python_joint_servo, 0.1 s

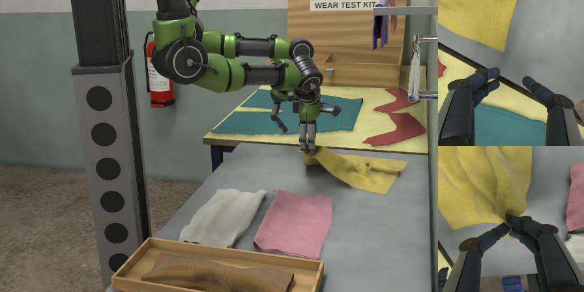R joints -26 -5 87 32 -55 125, 417 -5 884, 0 0 -100, -36 -93 0, 0, tips 0 -9 143, 12 3 143, -12 2 145. L joints -4 -5 90 2 -113 4, 400 199 887, 21 0 -98, -98 0 -21, 36, tips 0 27 146, 12 -26 147, -12 -26 147. Torso joints 824. Base. Camera 168 -1402 1405, 0 94 -34, 100 -2 -5
right.servo_j([-0.451, -0.079, 1.520, 0.562, -0.963, 2.180])
right.gripper.move(0.000)
right.move_thumb(0.000, -0.009, 0.143)
right.move_index(0.012, 0.003, 0.143)
right.move_middle(-0.012, 0.002, 0.145)
left.servo_j([-0.062, -0.088, 1.568, 0.034, -1.967, 0.069])
left.gripper.move(0.036)
left.move_thumb(0.000, 0.027, 0.146)
left.move_index(0.012, -0.026, 0.147)
left.move_middle(-0.012, -0.026, 0.147)
torso.move(0.824)
base.move(0.000, 0.000, 0.000)

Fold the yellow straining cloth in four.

right.servo_j([-0.467, -0.167, 1.635, 0.553, -0.987, 2.197])
right.move_thumb(0.000, 0.007, 0.135)
right.move_index(0.012, -0.005, 0.139)
right.move_middle(-0.012, -0.013, 0.137)
left.servo_j([-0.063, -0.087, 1.566, 0.034, -1.967, 0.069])
